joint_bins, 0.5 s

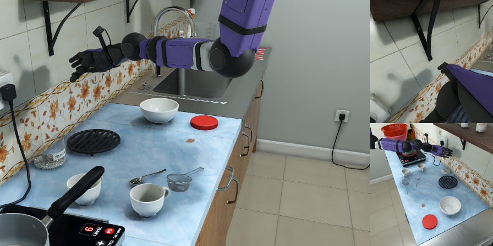R joints 33 8 82 -22 -25 69, 574 -199 284, 72 44 -54, 52 -85 1, 93, tips 16 -37 105, 21 131 99, 4 132 103, -13 133 99, -32 124 76. Torso joints 538. Base. Camera -61 832 645, 24 -88 -40, -96 -27 2

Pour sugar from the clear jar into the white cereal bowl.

123 126 131 132 129 135 255 128 128 128 128 128 128 128 128 128 128 128 128 128 128 128 128 128 128 128
